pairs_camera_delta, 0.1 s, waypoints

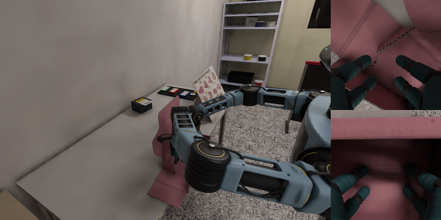R 148 212 986, 5 88 48, 89 19 -43, 51, tips 19 -33 131, 19 34 131, -19 35 131, -19 -34 131. L 55 208 824, -1 86 51, -20 -51 84, 34, tips 19 22 130, 19 -28 131, -19 -21 131, -19 22 131. Base. Camera 1501, -5 -88 -48

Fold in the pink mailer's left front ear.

R: position x=+0 y=+10 z=+6 rotation rx=-0.2 ry=-0.2 rz=+0.0 grip=+1 thumb thumb_x=+0 thumb_y=-2 thumb_z=+0 index index_x=+0 index_y=-1 index_z=+1 middle middle_x=+0 middle_y=-1 middle_z=+0 ring ring_x=+0 ring_y=-2 ring_z=+1 | L: position x=-2 y=-2 z=-7 rotation rx=-0.4 ry=-2.1 rz=-2.6 grip=-2 thumb thumb_x=+0 thumb_y=+2 thumb_z=+0 index index_x=+0 index_y=+5 index_z=+0 middle middle_x=+0 middle_y=-2 middle_z=+0 ring ring_x=+0 ring_y=+1 ring_z=+0 | base forward=+0 left=+0 turn_left=+0.0
